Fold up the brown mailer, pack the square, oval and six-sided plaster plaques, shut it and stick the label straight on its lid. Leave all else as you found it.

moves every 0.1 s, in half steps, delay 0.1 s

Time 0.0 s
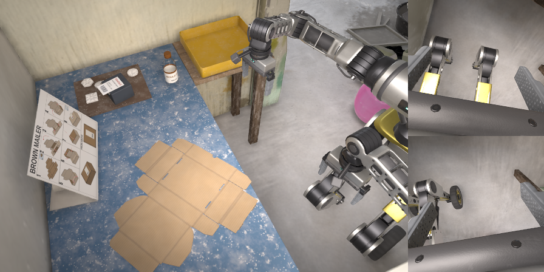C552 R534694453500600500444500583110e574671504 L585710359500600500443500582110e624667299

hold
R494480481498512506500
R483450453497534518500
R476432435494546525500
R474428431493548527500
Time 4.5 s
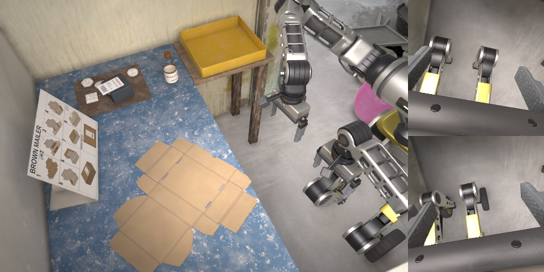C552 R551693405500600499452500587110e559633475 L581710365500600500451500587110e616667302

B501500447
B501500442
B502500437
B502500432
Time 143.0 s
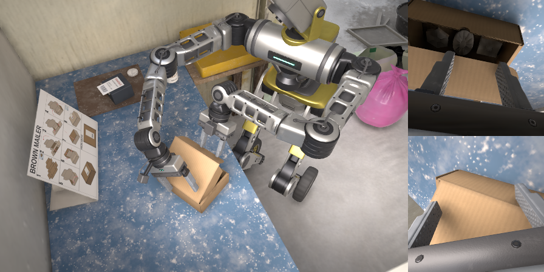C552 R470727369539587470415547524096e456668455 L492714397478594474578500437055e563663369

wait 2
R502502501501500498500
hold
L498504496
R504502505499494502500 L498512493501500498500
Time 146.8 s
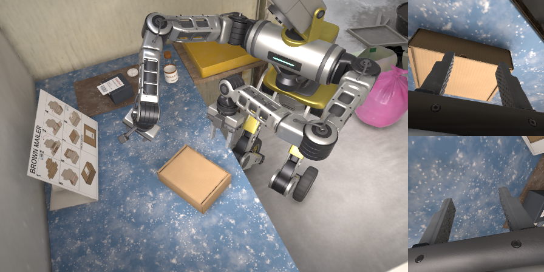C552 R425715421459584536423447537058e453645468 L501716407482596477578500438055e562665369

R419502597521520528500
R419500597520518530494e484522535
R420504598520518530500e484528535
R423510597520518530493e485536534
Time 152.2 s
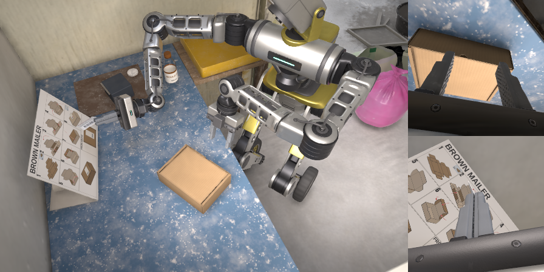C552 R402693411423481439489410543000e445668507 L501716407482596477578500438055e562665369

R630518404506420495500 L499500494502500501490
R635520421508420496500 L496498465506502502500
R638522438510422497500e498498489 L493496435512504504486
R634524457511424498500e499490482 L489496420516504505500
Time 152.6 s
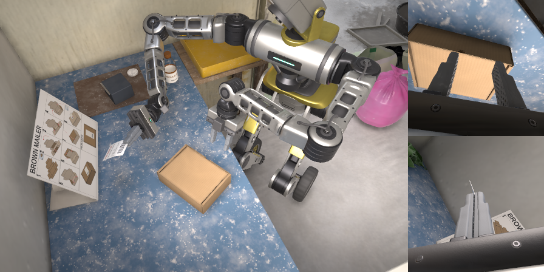C552 R431696391471486405466409524000e445669507 L500715401481596480578503437034e565665368

R626526474511426498500e495484474 L488498419516504505489
R616530491513430499500e497480468 L481502421514504505500
R608530505513432502500e497484468 L471504424515504506489
R593528519512436504500e499488472 L462510430516504505500
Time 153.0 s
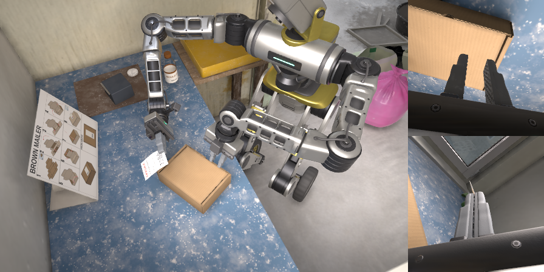C552 R458701387524494403460408496000e445666502 L496715384477597493575513436012e575668361

R579528528512438504500e499484467 L454512434514504505489
R564524535511442506500e501478458 L448514439514504505500
R550522537508450506500 L449512445514504505500
R528526526505470504500 L468508466
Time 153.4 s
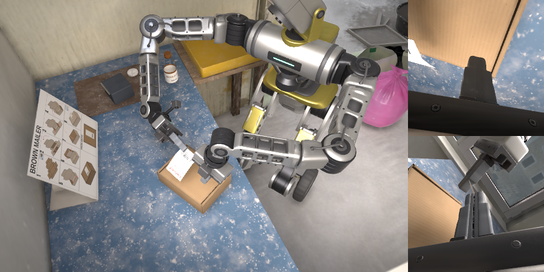C552 R474707394564503423470409472000e444663495 L486718370473596505573524436000e573672362

R508524509
R502516501 L499500502499500502500
hold
hold
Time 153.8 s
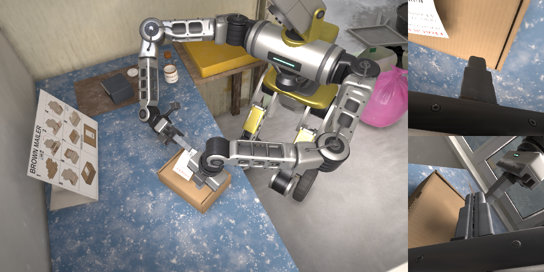C552 R477711396570504429474409469000e445663490 L483718367472596507572526436000e570673364

hold
R497508490500502500500
R497516483502504501500
R498518489
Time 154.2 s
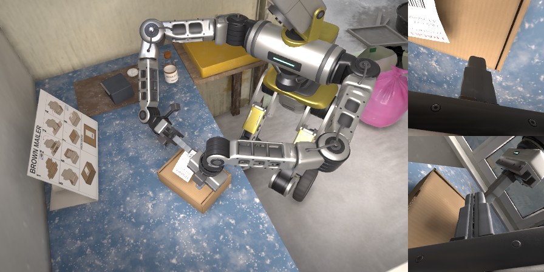C552 R476712394569504428474409469000e445663490 L483718367472596507572526436000e570673364

R500514497
R499516504
R500520510
R502524511
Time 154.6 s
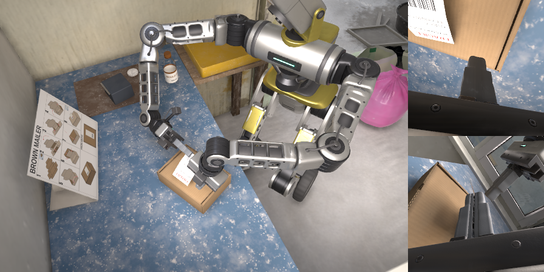C552 R476716395569505428474409469000e445666488 L483719367472596507572526436000e570673364

R504528511
R507530510
R508526509
R505516504
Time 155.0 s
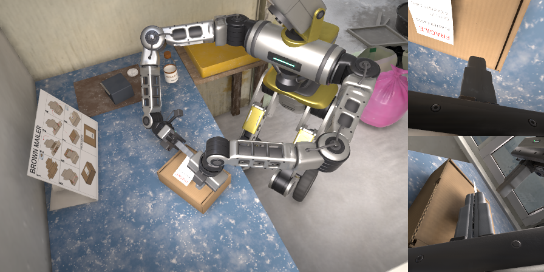C552 R478722397569505428474409469000e445668488 L483718367472596507572526436000e570673364

hold
R500500500
hold
hold
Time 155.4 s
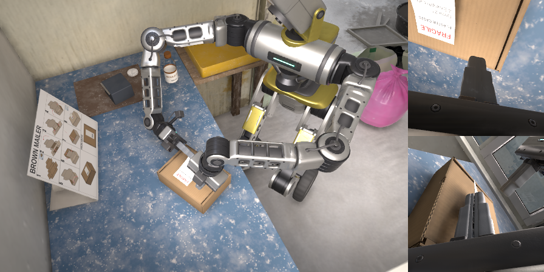C552 R478723397569505428474409469000e445670488 L483718367472596507572526436000e570673364

hold
L471502523
L444506546
L434510556500500500500
L440514551
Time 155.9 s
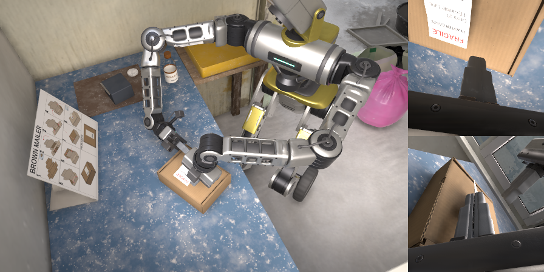C552 R478723397569505427474409469000e445669488 L475719373472596507572526436000e561673371

L456526537
L475540521
L490544507
L496536502
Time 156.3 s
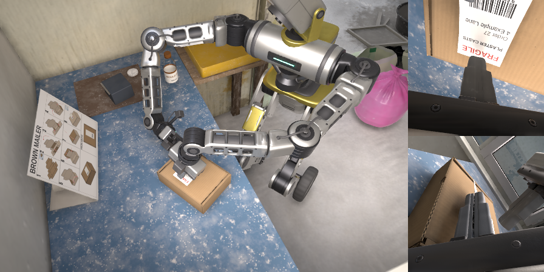C552 R478723397569505428474409469000e445669488 L467725380472596507572526436000e555675377

L500522500
hold
hold
R502500501500498500513
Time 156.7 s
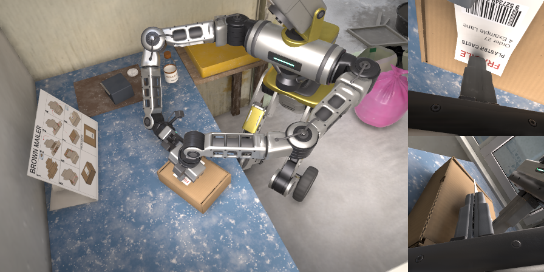C552 R478723397568505427474409469000e445669488 L467728381472596507572526436000e554677377

hold
hold
hold
R500500500
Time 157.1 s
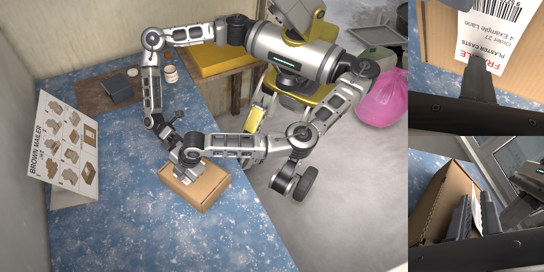C552 R478723397569505428474409469013e445669488 L467728381472596507572526436000e554677377

R504498505
R511496513
R515496521
R518494526
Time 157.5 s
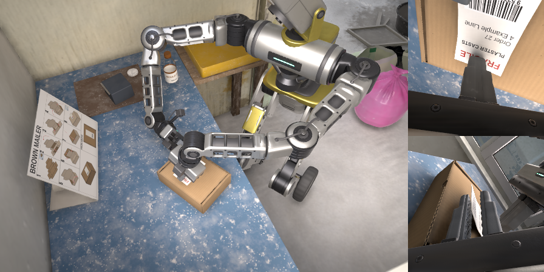C552 R479722398569505428474409469013e445669489 L467728381472596507572526436000e554677377

R519492534
R518486540 L501508498
R501468543 L501492498
R484452543500500500530 L503474502
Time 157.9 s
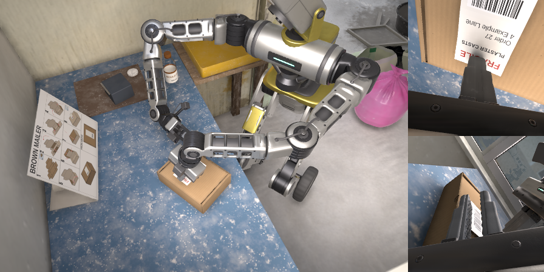C552 R483720406569505428474409469013e444667497 L467728381472596507572526436000e554677377

R475444541 L517476520
R473444537498500499540 L532496538
R470444530498500499537 L526522529
R470448527 L511534513
